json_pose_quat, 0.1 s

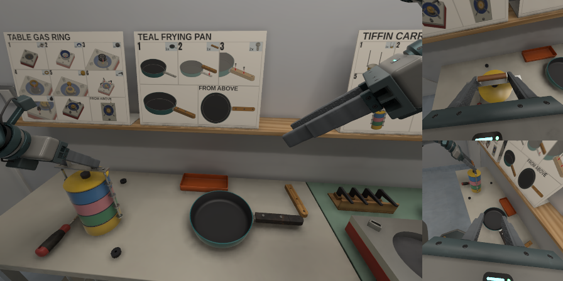R 452 -122 423, 35 62 -71, 87 -49 0, 50. L 535 430 263, 68 -2 -74, -4 -100 -1, 86. Base. Head 5 28. Camera 145 9 564, 88 8 -47, 9 -100 0
{"right": {"position": [0.452, -0.122, 0.423], "rotation": [0.193, -0.799, -0.464, -0.330], "gripper": 0.050}, "left": {"position": [0.535, 0.430, 0.263], "rotation": [0.004, 0.932, -0.019, 0.363], "gripper": 0.086}, "base": [0.000, 0.000, 0.000], "head": [0.088, 0.490]}

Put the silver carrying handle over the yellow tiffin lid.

{"right": {"rotation": [0.194, -0.799, -0.464, -0.331]}, "left": {"position": [0.534, 0.430, 0.258], "gripper": 0.076}}
